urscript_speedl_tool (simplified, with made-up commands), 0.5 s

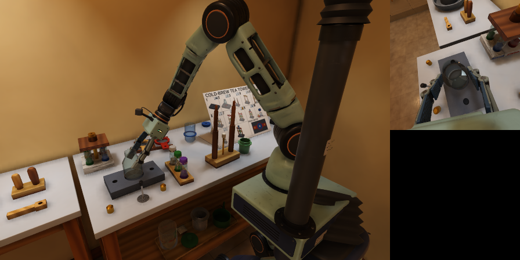R -237 430 709, -56 78 -27, -47 -3 88, 71. Base. Camera 1278, 0 40 92, 100 1 0

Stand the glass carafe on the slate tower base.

speedl(in_tool([-0.015, -0.001, 0.018, 0.00, 0.00, 0.00]), a=5)
rq_move(135)
set_base([0.000, 0.000, 0.000])
